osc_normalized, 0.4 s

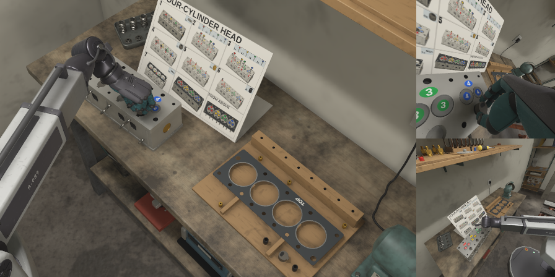R 558 343 132, -5 -7 -100, 78 -62 0, 17, tips 15 30 122, 24 63 123, 6 62 122, -8 29 65, -17 31 57. Base. Camera 266 -555 1274, 29 51 -81, 87 -50 0

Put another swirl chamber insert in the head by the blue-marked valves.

[-0.001, 0.003, -0.033, 0.000, 0.000, 0.000, 0.95, 0.000, 0.000, 0.000, 0.000, 0.000, 0.000, 0.000, 0.000, 0.000, 0.000, 0.000, 0.000, 0.000, 0.000, 0.000, 0.000, 0.000, 0.000]
